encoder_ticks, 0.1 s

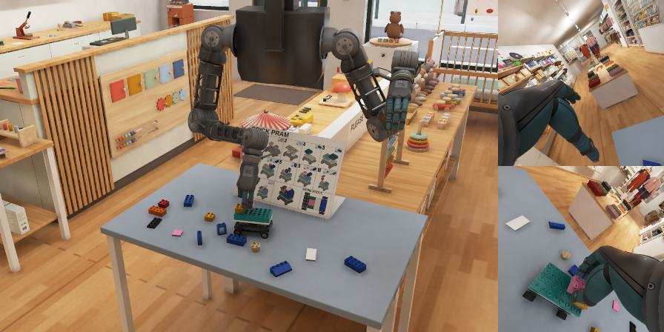R joints 11 12 -53 103 -9 -86 47, 402 -14 125, -15 -12 -98, 99 6 -16, 26, tips 15 26 124, 24 67 126, 6 67 125, -10 42 56. L joints 2 26 36 134 44 -90 -4, 449 437 466, 34 -1 -94, -94 0 -34, 96, tips 15 12 123, 21 -106 124, 4 -106 125, -13 -107 122. Torso joints 521. Base. Camera 1817 449 959, -86 -28 -42, -30 95 -2
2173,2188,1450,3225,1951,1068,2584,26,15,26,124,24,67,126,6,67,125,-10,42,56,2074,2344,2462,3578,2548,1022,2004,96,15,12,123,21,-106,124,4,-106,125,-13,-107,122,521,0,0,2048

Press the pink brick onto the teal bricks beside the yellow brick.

2165,2189,1450,3223,1941,1077,2598,11,18,55,114,22,51,120,6,53,120,-10,42,56,2074,2345,2462,3578,2548,1022,2004,96,15,12,123,21,-106,124,4,-106,125,-13,-107,122,521,0,0,2048
